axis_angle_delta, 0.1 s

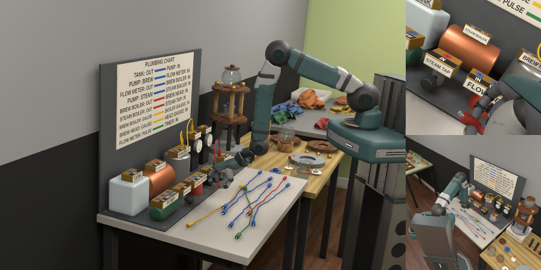R 529 -176 56, 25 14 -96, 75 -66 10, 2, tips 18 34 106, 20 57 107, 6 45 62. Base. Camera 1060 1523 777, -25 -93 -27, -97 24 6

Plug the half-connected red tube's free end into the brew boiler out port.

position: -0.4 -1.7 3.8; rotation: -0.81 0.01 0.58 13.7; gripper: 0.0; thumb: 0.1 0.8 -0.4; index: 0.1 -0.9 -0.5; middle: 0.0 0.0 0.0
base: 0.0 0.0 0.0
